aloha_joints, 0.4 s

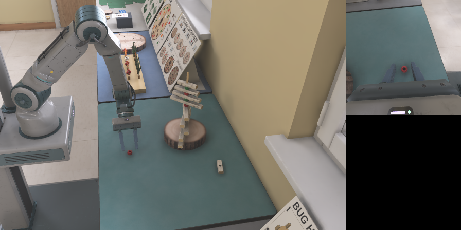R joints 19 38 27 137 -86 62 -9, 404 -129 33, 3 -71 -70, -100 -4 0, 42. Torso joints 410. Camera 384 -1112 910, 15 79 -59, 98 -18 2
[0.334, 0.672, 0.471, 2.383, -1.497, 1.086, -0.156, 0.38, 0.410]

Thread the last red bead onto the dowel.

[0.339, 0.725, 0.468, 2.378, -1.542, 1.098, -0.109, 0.27, 0.410]
